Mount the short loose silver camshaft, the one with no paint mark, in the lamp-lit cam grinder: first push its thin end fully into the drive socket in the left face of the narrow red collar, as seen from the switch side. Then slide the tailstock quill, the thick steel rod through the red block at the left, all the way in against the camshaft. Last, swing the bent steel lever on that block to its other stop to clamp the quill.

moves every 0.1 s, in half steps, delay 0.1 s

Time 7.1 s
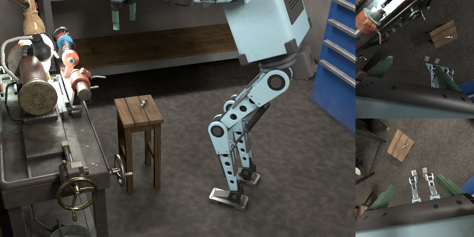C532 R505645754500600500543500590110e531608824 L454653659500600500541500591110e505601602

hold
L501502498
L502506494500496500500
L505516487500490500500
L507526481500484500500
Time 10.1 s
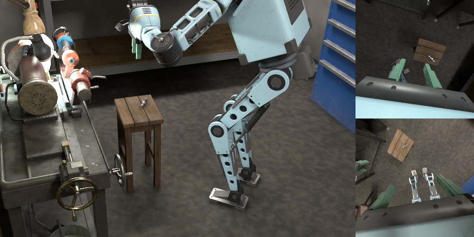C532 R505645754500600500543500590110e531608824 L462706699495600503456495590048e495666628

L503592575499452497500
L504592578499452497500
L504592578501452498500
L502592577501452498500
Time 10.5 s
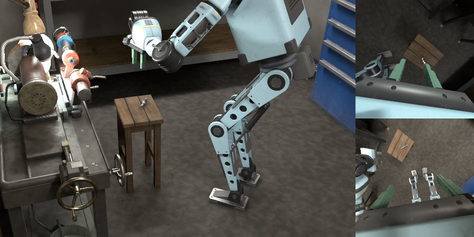C532 R505645754500600500543500590110e531608824 L462725716496600501427497569048e497680646

L503592575501452496500
L502592577501452496500e521534586
L502594577501452498500e525530592
L500590577501452498500e530526595
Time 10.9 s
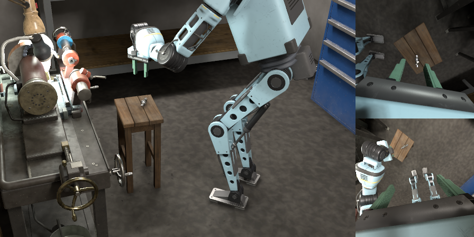C532 R505645754500600500543500590110e531608824 L463745733499600500408499539048e502688666

L503582569501462498500e524514589
L502570560502474501500
L499554544502488501500
L500538530
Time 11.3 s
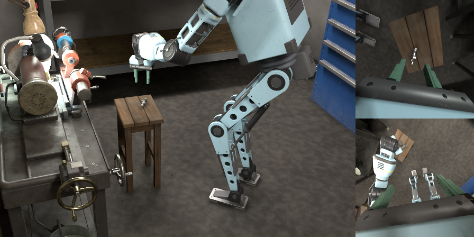C532 R505645754500600500543500590110e531608824 L464761746500600500402500519048e506689683

L499518515
L501506504
hold
hold
R500506500e498512499 L501508498e509510503
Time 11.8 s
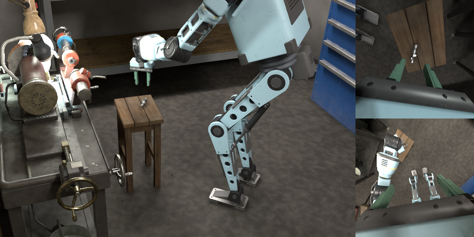C532 R505645754500600500543500590110e531608824 L464763748500600500402500519048e506689686

R500522500e492540499 L505524498e527534514
R500538500499500497500e486566497 L507542498499500497500e539556522
R500548500e486574497 L503550499e539564527
R499550502e488570498 L498550499e537560528
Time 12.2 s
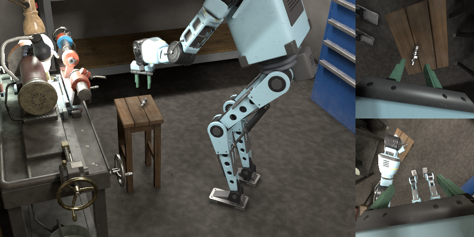C532 R505651754501600500543500590110e528620823 L465770747501600500402501519048e513699690

R500544500e488564498 L496544501e534554529
R500534500501500503500e489554496 L496534501501498503500e534552529
R500518500e491538495 L495516502e532540528
Re495516496 Le522518523
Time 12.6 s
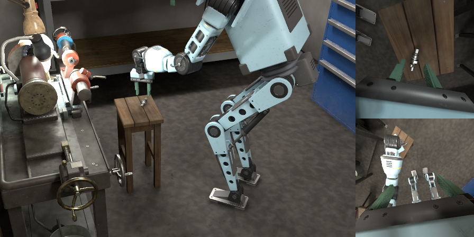C532 R505660754500600500543500590110e526632823 L464778747501600501402501519048e520709696

hold
R500500500 L500500500
hold
hold
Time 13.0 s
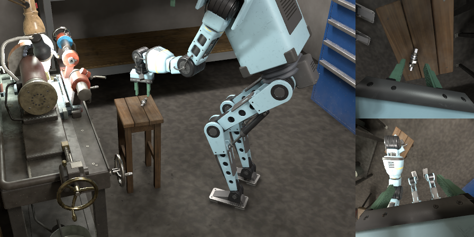C532 R505659754500600500543500590110e526632822 L464778748500600501402500519048e521710698

L501516498
L502532494499500502500
L503544492
L502550494
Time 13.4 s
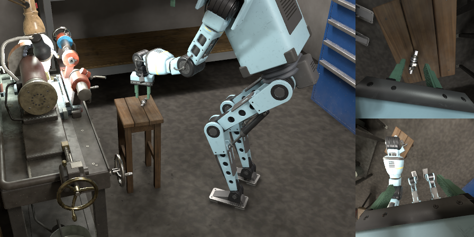C532 R505660754500600500543500590110e526632823 L464784747500600500402500519048e521709698

L499544496498500499500
L501532498
L501526498
L500522500
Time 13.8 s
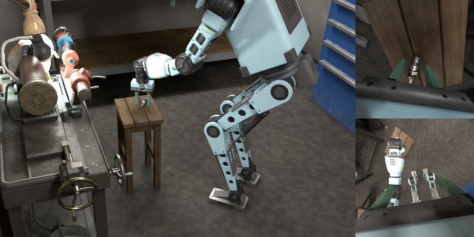C532 R505660754500600500543500590110e526632823 L464792746500600499402500519048e518708699

L500512500
hold
L502504501500500500460
L502504501500500500460
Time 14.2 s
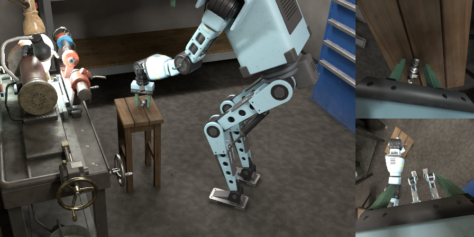C532 R505660754500600500543500590110e526632823 L464793746499600500402499519040e518707700

L503504499500500500460
hold
hold
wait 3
L501486498
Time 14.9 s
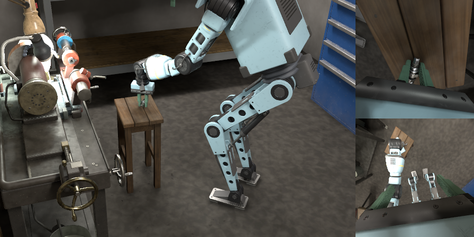C532 R505660754500600500543500590110e526632823 L464793746499600500402499519023e518708700

L501464498
L499436497500506500500
L498418493501514498500
L495410485499528497500
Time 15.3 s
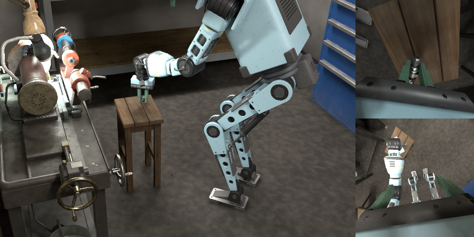C532 R505660754500600500543500590110e526632823 L464781745500600500403500523023e522710696

L492410476499542497500
L488414468499548497500e481504457
L487418459499550497500
L484422454498552499500
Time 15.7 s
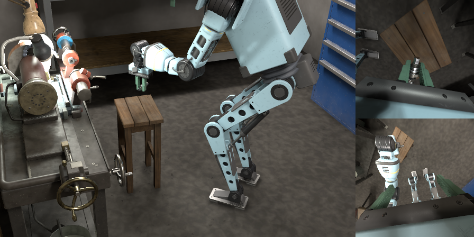C532 R505660754500600500543500590110e526632823 L462762739500600499416501554023e519712688

R500500500 L485424452496552499500
L484424450496552499500
L484422450499552497500
L482422449498550499500e452482445
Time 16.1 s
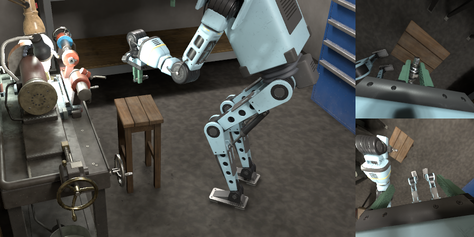C532 R505660754500600500543500590110e526632823 L459746728500600497442503582023e512710678

L481422451498550499500e426460416
L481424451496552499500e408440400
L483424447496552499500e413428403
L485424448498550499500e430428416
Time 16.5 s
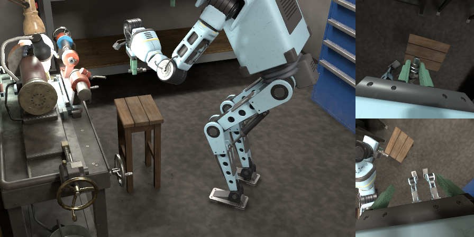C532 R505660754500600500543500590110e526632823 L455730718498600494477505597023e496700659

L482422449498550499500e443428427
L481422451498550499500e449424433
L479422450498550499500e453412430
L480426448497550501500e460402427
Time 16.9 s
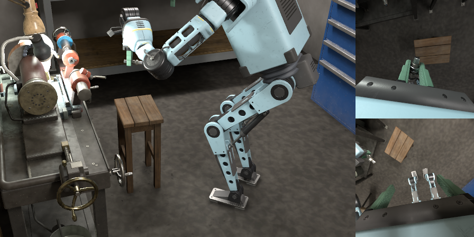C532 R505660754500600500543500590110e526632823 L451714707495600494514507599023e485683644

L477428445497550501500e470398428
L473432444499550502500e482398430
L470436441500550500500e494402432
L467444437499550502500e507416439
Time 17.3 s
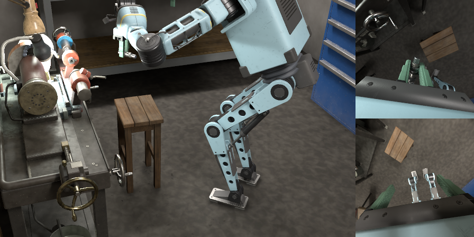C532 R505660754500600500543500590110e526632823 L446699695492600495550509586023e481661628

L464450434499550502500e516440448
L460456433499550502500
L454462431499550502500
L451472428499546504500
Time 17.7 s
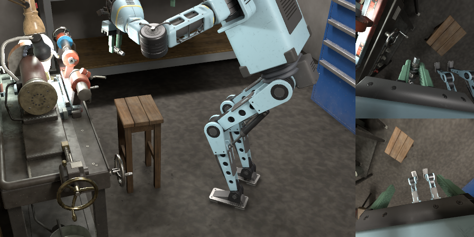C532 R505660754500600500543500590110e526632823 L437690680489599498578510562023e485651618

L451480429499540504500
L456488438499526502500
L461494448499512502500
L469498457
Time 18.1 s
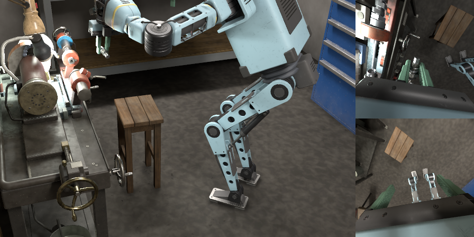C532 R505660754500600500543500590110e526632823 L427687666488599500589511545023e488647613

L476498466
L486498480
hold
hold
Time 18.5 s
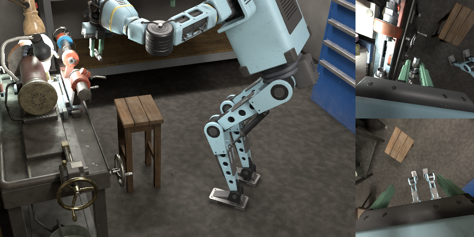C532 R505660754500600500543500590110e526632823 L424687662487599500589512545023e489647613

hold
hold
L491502497
L477506492
L465510485
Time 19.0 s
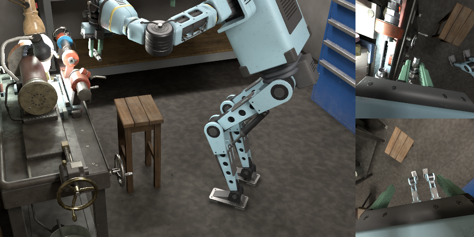C532 R505660754500600500543500590110e526632823 L422687661487599500589512545023e488648614

L454514480
L444518478500502500500
L440522477
L445522481
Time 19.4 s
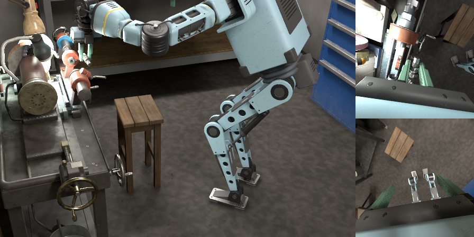C532 R505660754500600500543500590110e526632823 L410691656488599500589511544023e484650619

L455522484
L466518488
L477512492500500500500
L489506496
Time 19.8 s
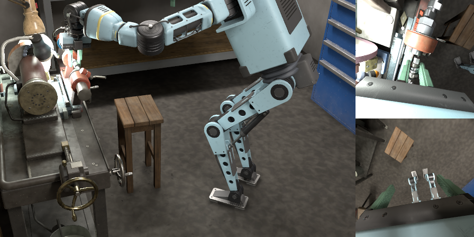C532 R505660754500600500543500590110e526632823 L403696653488599500589511544023e480652624

hold
hold
hold
L499498504
L498498506499498502500
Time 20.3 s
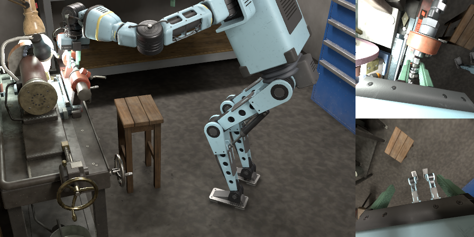C532 R505660754500600500543500590110e526632823 L402696653488599500589511544023e480652625

L498498506
L499498504
L499500504
L499504502
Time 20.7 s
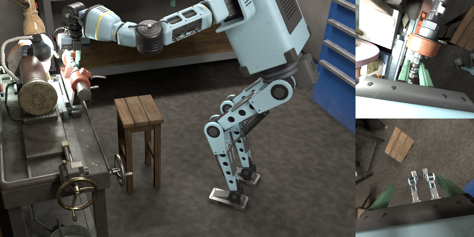C532 R505660754500600500543500590110e526632823 L402696654487599500589512545023e480652625

L500504500
L502504501
hold
L504500501
